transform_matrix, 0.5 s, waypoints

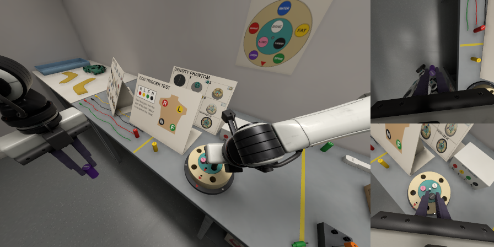R 408 -115 121, 47 2 -88, 4 -100 0, 20. L 343 291 180, 0 0 -100, 85 -53 0, 20. Base. Head 0 41. Camera 154 0 513, 75 0 -66, 0 -100 0
right matrix: 0.883 0.041 0.468 0.408 0.036 -0.999 0.019 -0.115 0.468 0.000 -0.884 0.121; gripper: 0.020
left matrix: 0.528 0.849 -0.003 0.343 0.849 -0.528 0.000 0.291 -0.002 -0.002 -1.000 0.180; gripper: 0.020
base: 0.000 0.000 0.000
head: 0.000 0.720

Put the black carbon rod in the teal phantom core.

right matrix: 0.883 0.041 0.467 0.407 0.036 -0.999 0.018 -0.116 0.467 0.001 -0.884 0.112; gripper: 0.009
left matrix: 0.528 0.849 -0.003 0.343 0.849 -0.528 0.000 0.291 -0.002 -0.003 -1.000 0.180; gripper: 0.008
head: -0.002 0.721
